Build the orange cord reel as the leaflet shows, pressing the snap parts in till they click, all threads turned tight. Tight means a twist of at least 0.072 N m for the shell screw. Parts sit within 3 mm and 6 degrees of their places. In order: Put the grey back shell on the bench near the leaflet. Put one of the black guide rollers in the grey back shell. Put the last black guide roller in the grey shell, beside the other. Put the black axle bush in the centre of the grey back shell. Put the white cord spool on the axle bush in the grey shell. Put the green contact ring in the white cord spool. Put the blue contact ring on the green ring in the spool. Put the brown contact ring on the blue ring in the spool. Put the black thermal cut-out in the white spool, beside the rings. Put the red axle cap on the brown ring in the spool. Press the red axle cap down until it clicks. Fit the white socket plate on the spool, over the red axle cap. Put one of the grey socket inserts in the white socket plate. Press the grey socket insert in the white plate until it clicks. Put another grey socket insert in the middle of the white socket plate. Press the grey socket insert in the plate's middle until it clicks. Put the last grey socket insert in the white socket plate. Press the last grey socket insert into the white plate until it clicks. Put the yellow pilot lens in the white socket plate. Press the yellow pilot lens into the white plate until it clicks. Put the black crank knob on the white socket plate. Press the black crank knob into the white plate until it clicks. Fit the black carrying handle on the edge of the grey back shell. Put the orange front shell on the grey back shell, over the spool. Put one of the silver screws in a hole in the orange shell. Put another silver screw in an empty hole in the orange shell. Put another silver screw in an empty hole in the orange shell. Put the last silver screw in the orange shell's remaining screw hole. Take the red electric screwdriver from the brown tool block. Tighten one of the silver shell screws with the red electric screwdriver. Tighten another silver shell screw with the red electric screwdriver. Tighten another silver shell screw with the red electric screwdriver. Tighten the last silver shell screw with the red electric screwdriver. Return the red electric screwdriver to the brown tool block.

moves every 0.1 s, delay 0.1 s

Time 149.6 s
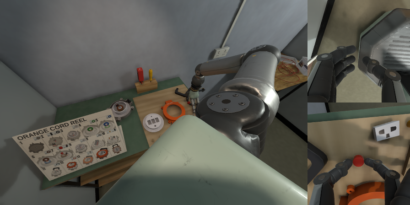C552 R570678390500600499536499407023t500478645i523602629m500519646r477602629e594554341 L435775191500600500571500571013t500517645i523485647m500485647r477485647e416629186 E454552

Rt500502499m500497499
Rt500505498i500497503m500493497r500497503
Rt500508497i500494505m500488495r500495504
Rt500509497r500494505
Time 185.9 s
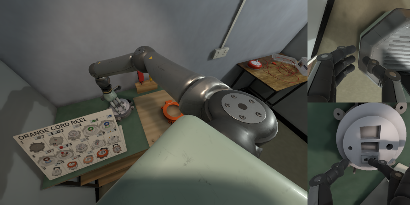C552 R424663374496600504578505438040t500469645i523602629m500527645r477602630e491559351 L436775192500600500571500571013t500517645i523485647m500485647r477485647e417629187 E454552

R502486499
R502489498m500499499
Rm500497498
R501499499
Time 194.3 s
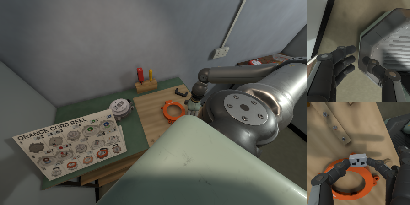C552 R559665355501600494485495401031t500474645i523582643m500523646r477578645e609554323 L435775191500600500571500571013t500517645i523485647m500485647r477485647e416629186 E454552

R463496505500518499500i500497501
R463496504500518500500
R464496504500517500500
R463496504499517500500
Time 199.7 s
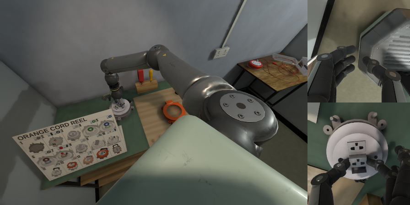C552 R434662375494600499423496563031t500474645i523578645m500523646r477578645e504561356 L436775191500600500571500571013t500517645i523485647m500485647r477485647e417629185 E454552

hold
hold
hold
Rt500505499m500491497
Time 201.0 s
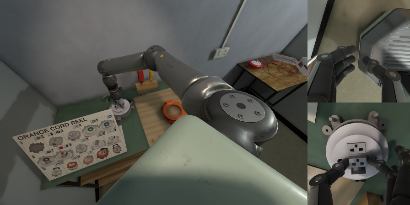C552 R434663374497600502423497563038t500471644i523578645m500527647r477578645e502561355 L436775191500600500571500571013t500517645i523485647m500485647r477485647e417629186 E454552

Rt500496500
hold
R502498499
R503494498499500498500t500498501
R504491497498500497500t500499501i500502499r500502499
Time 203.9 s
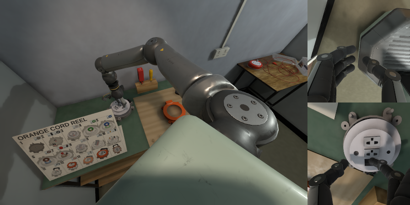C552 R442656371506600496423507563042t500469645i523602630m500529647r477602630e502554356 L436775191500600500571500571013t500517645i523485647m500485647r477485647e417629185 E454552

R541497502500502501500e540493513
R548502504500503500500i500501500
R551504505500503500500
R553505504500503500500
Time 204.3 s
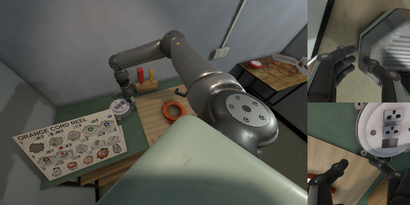C552 R460655372505600496425506566042t500469645i523603629m500529647r477602630e518551361 L436775191500600500571500571013t500517645i523485647m500485647r477485647e417629186 E454552

R553504504500503501500
R553504504500503501500i500501499
R552504504500503500500
R552505504500503500500
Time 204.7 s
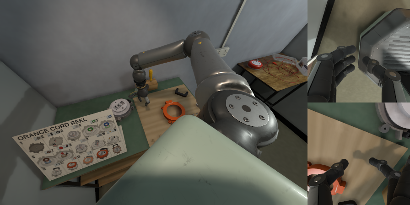C552 R483658374503600496428505570042t500469645i523601631m500529647r477602630e542551363 L436775191500600500571500571013t500517645i523485647m500485647r477485647e416629186 E454552

R553505504501504500500
R553505504501504500500
R552504504500503500500
R553504503500503500500
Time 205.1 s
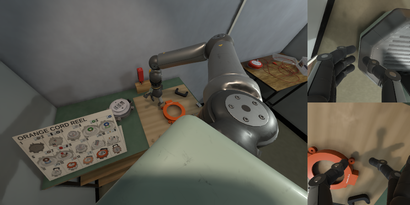C552 R506660377503600497432504573042t500469645i523601631m500529647r477602630e563553359 L436775191500600500571500571013t500517645i523485647m500485647r477485647e416629186 E454552

R553504504501503500500
R552504504501503500500
R552504504500503500500
R552505503500503500500
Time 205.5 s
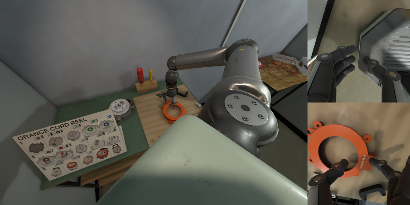C552 R529662379502600497436503576042t500469645i523601631m500529647r477602630e581554350 L435775191500600500571500571013t500517645i523485647m500485647r477485647e416629186 E454552

R553505503501503500500
R552504503501503500500
R552503504501503501500
R553504504501504501500e522503477
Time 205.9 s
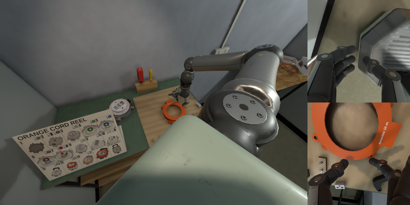C552 R552665381501600498439503579042t500469645i523601631m500529647r477602630e595554340 L435775191500600500571500571013t500517645i523485647m500485647r477485647e416629186 E454552

R552504504501504500500
R550504504501503500500
R549504503500503500500
R542505502
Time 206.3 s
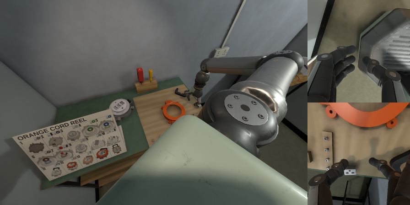C552 R574667383500600498444502583042t500469645i523601631m500529647r477602630e603554331 L435775191500600500571500571013t500517645i523485647m500485647r477485647e416629186 E454552

R534506502501502500500
R523508501
R513509500
R505505500501501500500
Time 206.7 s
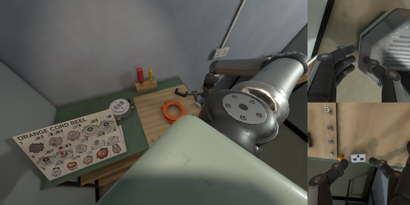C552 R587670385500600499445501584042t500469645i523601631m500529647r477602630e605554328 L435775191500600500571500571013t500517645i523485647m500485647r477485647e416629186 E454552

hold
hold
hold
hold
hold
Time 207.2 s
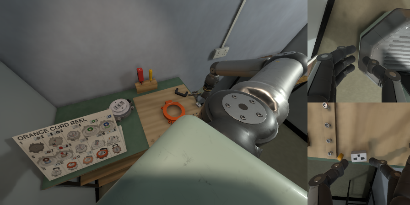C552 R588671385500600499446501584042t500469645i523601631m500529647r477602630e605554328 L435775191500600500571500571013t500517645i523485647m500485647r477485647e416629186 E454552

R499499498
hold
R499498499
hold
hold
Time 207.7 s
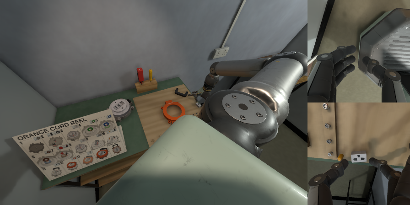C552 R588671385500600499446501584042t500469645i523601631m500529647r477602630e605554328 L435775191500600500571500571013t500517645i523485647m500485647r477485647e416629186 E454552

R500504499500499499500
R500509499
R500509499
R501507499
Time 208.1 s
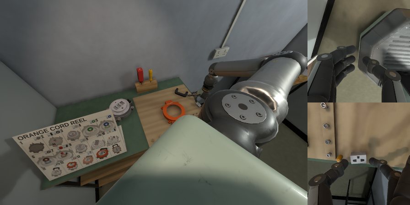C552 R588674385501600499445501584042t500469645i523601631m500529647r477602630e604554330 L435775191500600500571500571013t500517645i523485647m500485647r477485647e416629186 E454552

R500503499
hold
hold
Rt500502500m500498500
Rt500505500m500495500
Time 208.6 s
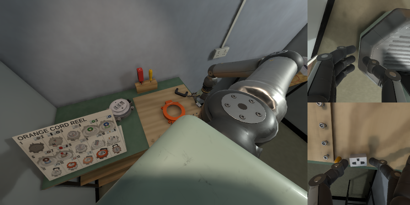C552 R588676385501600499446501584042t500469645i523601631m500529647r477602630e603554331 L435775191500600500571500571013t500517645i523485647m500485647r477485647e416629186 E454552

R500499498t500508500m500492500
Rt500505500m500495500
Rt500505500m500495500
Rt500502499i500501499m500495498
Rt500505498i500499501m500490497r500496503
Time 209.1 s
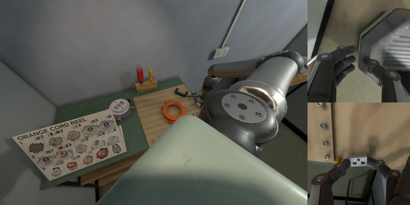C552 R588676385501600499446501584033t500474645i523601631m500525647r477602630e603554331 L435775191500600500571500571013t500517645i523485647m500485647r477485647e416629186 E454552

Rt500508497i500495504m500486495r500494505
Ri500493506m500487496r500494505
Rt500509498i500492506r500494505
Ri500494505r500494505
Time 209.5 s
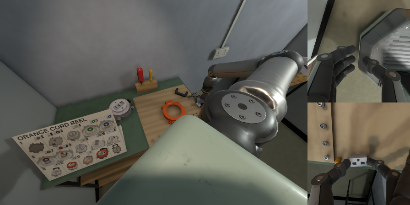C552 R588676385501600499446501584031t500474645i523597634m500523646r477597633e603554331 L435775191500600500571500571013t500517645i523485647m500485647r477485647e416629186 E454552

Ri500494504r500493505
Ri500494504r500493504
R499498499
R499491499i500496503r500495503
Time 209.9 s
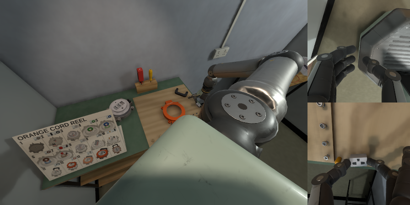C552 R588676385501600499446501584031t500474645i523590639m500523646r477590639e603554331 L435775191500600500571500571013t500517645i523485647m500485647r477485647e416629186 E454552

R496483499r500493504
R486481498
R474483497500499500500i500502499
R461488498499497501500
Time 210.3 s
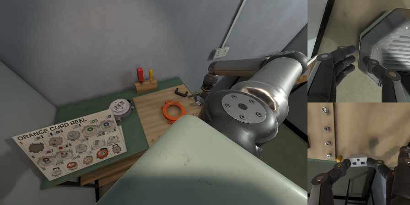C552 R585670384501600499446501584031t500474645i523586642m500523646r477583643e605553329 L435775191500600500571500571013t500517645i523485647m500485647r477485647e416629186 E454552

R453492498499497501500r500498501
R451494498500497501500
R451494498500497501500
R449494498499497501500
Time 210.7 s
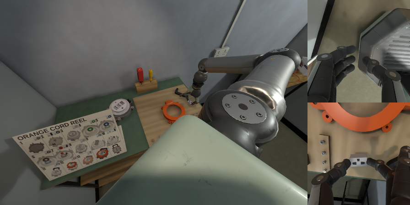C552 R566667384500600499442501581031t500474645i523587641m500523646r477580644e601553333 L435775191500600500571500571013t500517645i523485647m500485647r477485647e416629186 E454552

R449495497499497501500
R449495497499497501500
R450494498499497500500
R450494497500497501500
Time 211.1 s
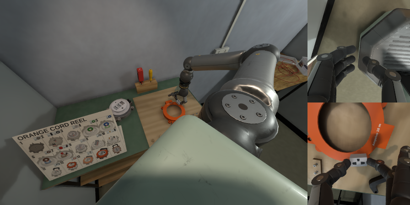C552 R543665383499600497438501579031t500474645i523587641m500523646r477580645e592554343 L435775191500600500571500571013t500517645i523485647m500485647r477485647e416629186 E454552

R450495497500497501500e470499521
R450495497500497501500e465497522
R449494498500497501500
R449494498499497501500
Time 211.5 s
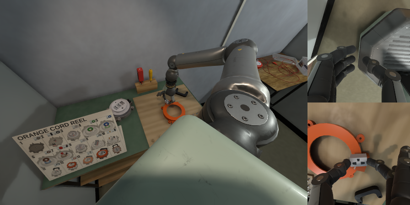C552 R521663383498600497435501576031t500474645i523587641m500523646r477580645e578554352 L435775191500600500571500571013t500517645i523485647m500485647r477485647e416629186 E454552

R449494498499497501500
R450494497500497501500
R450494497500497501500
R450494498
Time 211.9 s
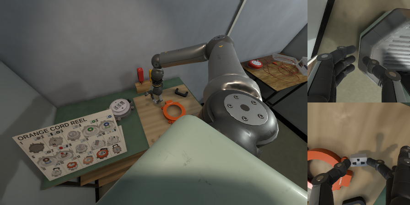C552 R499661382497600496431501573031t500474645i523587641m500523646r477580645e561554359 L436775191500600500571500571013t500517645i523485647m500485647r477485647e416629186 E454552

R449495498500497501500e453498509
R451495497500497501500
R449493497500497501500
R450494497499497501500
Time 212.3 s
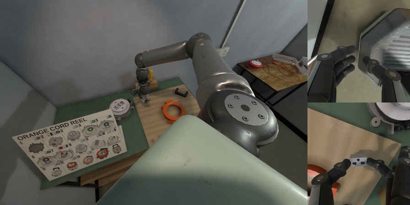C552 R477659381496600495428501570031t500474645i523587641m500523646r477580645e542553363 L436775191500600500571500571013t500517645i523485647m500485647r477485647e416629185 E454552

R451495498499497501500
R452495498500497500500
R454495498501497501500
R459497497500498501500
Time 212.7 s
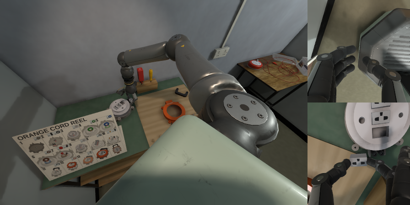C552 R455657381496600494425502567031t500474645i523587641m500523646r477580645e521554362 L436775191500600500571500571013t500517645i523485647m500485647r477485647e416629185 E454552

R468500498500498500500
R479504499
R488507499500499501500
R495505499
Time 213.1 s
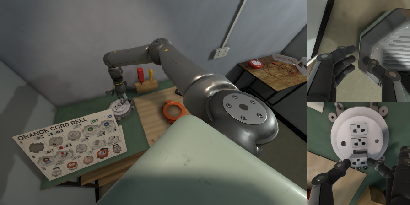C552 R440658380496600493423502564031t500474645i523587641m500523646r477580645e506556357 L436775191500600500571500571013t500517645i523485647m500485647r477485647e417629186 E454552

hold
hold
hold
hold
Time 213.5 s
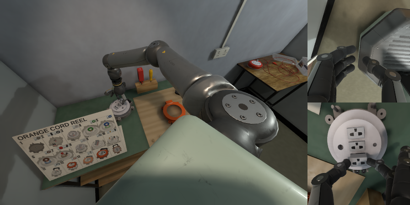C552 R439659380495600493423501564031t500474645i523587641m500523646r477580645e504557357 L436775191500600500571500571013t500517645i523485647m500485647r477485647e416629185 E454552

hold
R501499500
hold
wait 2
R502500499500499500500
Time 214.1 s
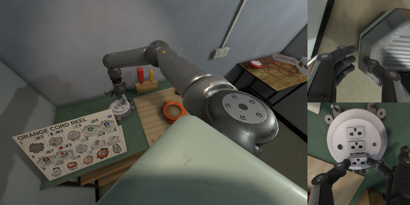C552 R439659380495600493423501564031t500474645i523587641m500523646r477580645e504557357 L436775191500600500571500571013t500517645i523485647m500485647r477485647e417629185 E454552

R502502498500498499500
R502504498
R501504498
R502503499
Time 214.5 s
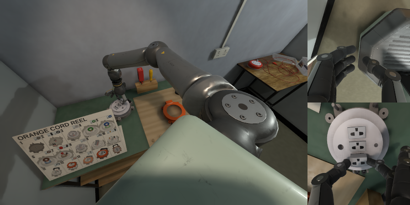C552 R439661380496600493422502562031t500474645i523587641m500523646r477580645e503558356 L436775191500600500571500571013t500517645i523485647m500485647r477485647e417629185 E454552

R502501500
R502500500
R500500499503500498500e491497497
R499501498505500496500
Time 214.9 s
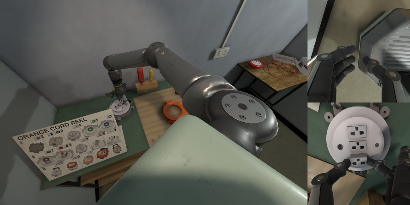C552 R439662380497600493422502563031t500474645i523587641m500523646r477580645e503559356 L436775191500600500571500571013t500517645i523485647m500485647r477485647e416629185 E454552

R499502497504500496500
R500503497503500497500
hold
R501499499
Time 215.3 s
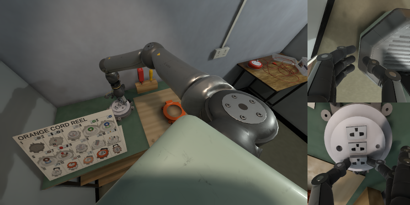C552 R439663380502600499422502563031t500474645i523587641m500523646r477580645e500558355 L436775191500600500571500571013t500517645i523485647m500485647r477485647e417629186 E454552

hold
hold
Rt500507498m500491498r500499500
Rt500502499i500501500m500497499
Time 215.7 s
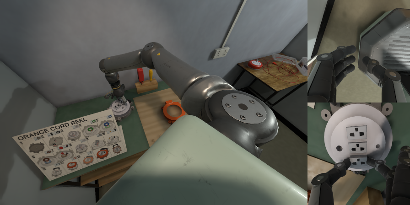C552 R439663380502600499422502563031t500474645i523587641m500523646r477580645e499558354 L436775191500600500571500571013t500517645i523485647m500485647r477485647e417629186 E454552

Rt500499500m500501500r500501500
Rr500501500
Rt500499500
Rt500499500i500499501m500501500
Rt500497500m500503500
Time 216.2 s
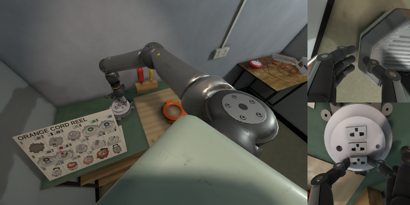C552 R439663380502600499422502563034t500473645i523588641m500525646r477580645e499558354 L436775191500600500571500571013t500517645i523485647m500485647r477485647e417629186 E454552

Rt500496500
Rt500497500i500503498r500504498
Ri500507495r500512493
Ri500512491m500501500r500516489
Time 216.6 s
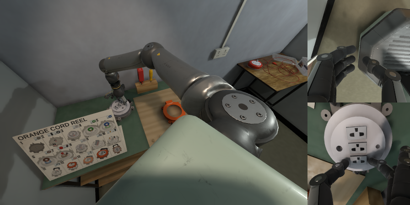C552 R439663380502600499422502563040t500470645i523587641m500528647r477580644e499558354 L436775191500600500571500571013t500517645i523485647m500485647r477485647e417629186 E454552

Rr500515489
Ri500507495r500511492
R503495498i500504497r500508494
R505491496499500499500i500504497r500505496
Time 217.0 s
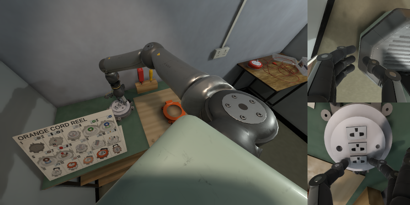C552 R439663380502600499422502563041t500470645i523596635m500528647r477597633e499558354 L436775191500600500571500571013t500517645i523485647m500485647r477485647e417629186 E454552

R508493493498500498500i500505496
R511497491498500498500i500504496r500502498
R511501491498500498500r500503497
R509502493
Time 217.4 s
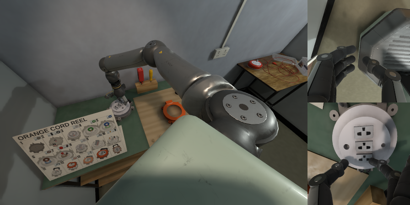C552 R442661377504600497422505562041t500469645i523601631m500528647r477600632e502557356 L436775191500600500571500571013t500517645i523485647m500485647r477485647e417629186 E454552

R505505496499500499500
R503507499r500504496
R501509498r500503497
R502511498m500502501
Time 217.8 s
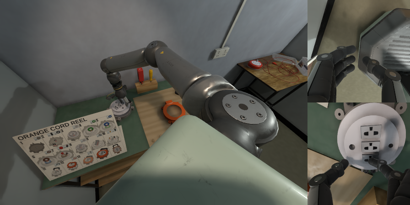C552 R444662376505600496422507562040t500469645i523602629m500527646r477600632e503557356 L436775191500600500571500571013t500517645i523485647m500485647r477485647e417629186 E454552

R503512498
R503513497m500505503r500503498
Rm500506504
R504510496m500507505r500503497
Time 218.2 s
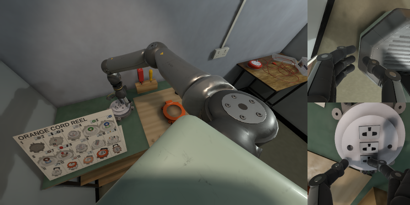C552 R443663377504600497422505563037t500469645i523602629m500525643r477600632e502558357 L436775192500600500571500571013t500517645i523485647m500485647r477485647e417629186 E454552

R504503496m500509506
R504494496m500510506r500501499
R503489497m500509505
R501486498
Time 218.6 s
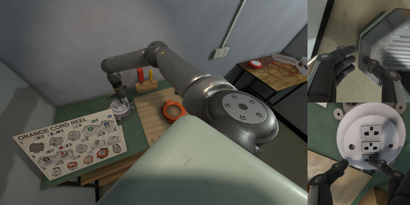C552 R444662376505600496422506562042t500469645i523602629m500529647r477603629e503557357 L436775191500600500571500571013t500517645i523485647m500485647r477485647e417629186 E454552

R500489498m500498499
Rm500495498
R502499499m500495497
hold
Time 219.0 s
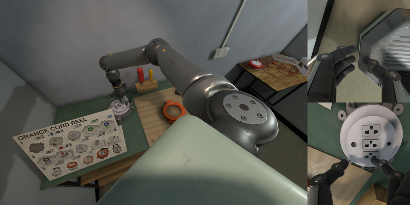C552 R444658376506600496422507562045t500469645i523602629m500532648r477603629e504555357 L436775191500600500571500571013t500517645i523485647m500485647r477485647e417629186 E454552

hold
hold
R508492499500499500500t500503500m500496500
R517487499500498500500t500505500m500493500e517489506
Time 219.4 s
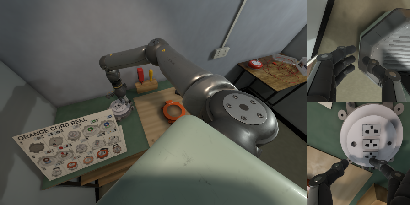C552 R444658376506600495422507562042t500470645i523602629m500529646r477603629e504555357 L436775191500600500571500571013t500517645i523485647m500485647r477485647e417629186 E454552

R528490499501496501500m500495500e529488510
R539496498501494501500t500505500m500495500
R548500499500493501500t500505500m500495500
R552503500500493501500t500505500
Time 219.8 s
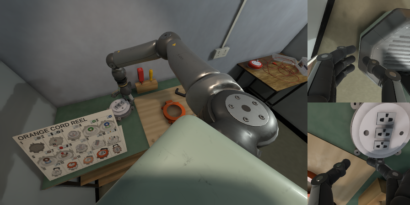C552 R456655375505600497418506558032t500474645i523602629m500524646r477603629e517551361 L436775191500600500571500571013t500517645i523485647m500485647r477485647e417629186 E454552

R552505499501493501500t500503499i500499501m500496499r500499501
R552505498501492501500t500501500i500501500m500499500r500500501
R552504499500492501500t500501500m500498500e548497498
R553504499500492501500t500504499i500498502m500494498r500497502
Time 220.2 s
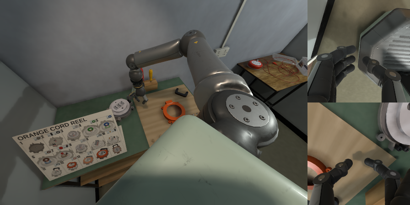C552 R478657375504600498412504548023t500478644i523602629m500519646r477603629e540551363 L436775191500600500571500571013t500517645i523485647m500485647r477485647e417629185 E454552

R552504499500492501500t500500501i500499500m500500501r500499500
R552505499500493501500t500500501i500499500r500502498
R552505499501493501500i500501499m500503501r500502498
R554504498501492501500
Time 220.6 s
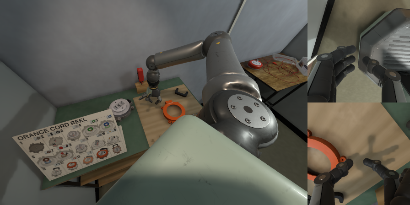C552 R501659375502600499407502537021t500479645i523601630m500518646r477598633e562551359 L436775191500600500571500571013t500517645i523485647m500485647r477485647e416629186 E454552

R553504498500492501500m500501500r500503498
R552504499500492501500r500503498
R553505499501492501500r500504496
R553505498501493501500r500503497
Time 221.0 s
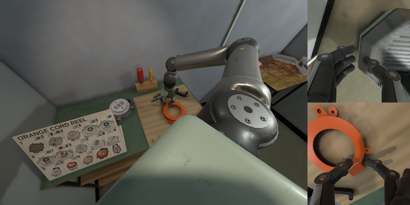C552 R525661375500600499403500525023t500478645i523602629m500519647r477600632e583553349 L435775191500600500571500571013t500517645i523485647m500485647r477485647e416629186 E454552

R553504498500493501500r500503497
R553504499500492501500
R553504499501492501500e528506469
R553504499501492501500e526507468
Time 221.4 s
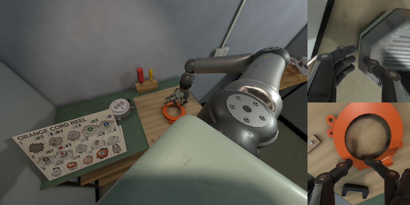C552 R548663375497600499401498514023t500478645i523602629m500519647r477599632e599554335 L435775191500600500571500571013t500517645i523485647m500485647r477485647e416629186 E454552

R553504498500492501500
R553505498500492501500r500504496
R551504499501493501500
R549504499500493501500
